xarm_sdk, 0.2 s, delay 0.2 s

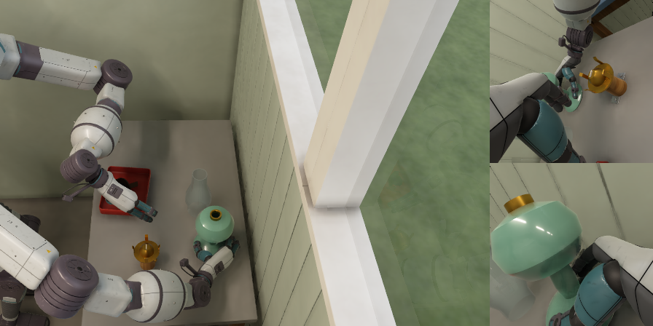R 808 -116 771, -18 85 -49, 95 28 14, 81, tips 30 8 154, 30 104 155, 9 116 154. L 542 -60 893, 27 34 -90, -84 54 -4, 112, tips 21 8 153, 30 -124 155, 6 -124 154. Base. Camera 716 -1026 2292, 11 64 -76, 99 -5 10
right.set_servo_cartesian([808.0, -115.5, 771.1, 163.6, -59.3, 120.8])
right.set_gripper_position(580)
right.move_thumb(29.7, 8.3, 153.5)
right.move_index(29.8, 104.0, 154.5)
right.move_middle(9.1, 115.7, 154.1)
left.set_servo_cartesian([542.1, -60.4, 892.5, -177.4, 25.5, -121.8])
left.set_gripper_position(802)
left.move_thumb(20.9, 8.5, 153.4)
left.move_index(29.8, -124.4, 155.0)
left.move_middle(5.7, -124.2, 154.5)
base.move(0.0, 0.0, 0.0)

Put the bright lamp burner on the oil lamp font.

right.set_servo_cartesian([807.0, -116.2, 761.2, 165.2, -59.1, 119.3])
right.set_gripper_position(475)
right.move_thumb(21.7, 12.6, 153.5)
right.move_index(29.9, 103.7, 154.5)
right.move_middle(5.9, 109.1, 154.4)
left.set_servo_cartesian([574.6, -139.5, 909.3, -178.4, 8.6, -116.9])
left.set_gripper_position(804)
left.move_thumb(21.0, 7.7, 153.6)
left.move_index(30.3, -124.5, 154.9)
left.move_middle(5.7, -124.4, 154.5)
base.move(-0.1, 0.0, 0.0)
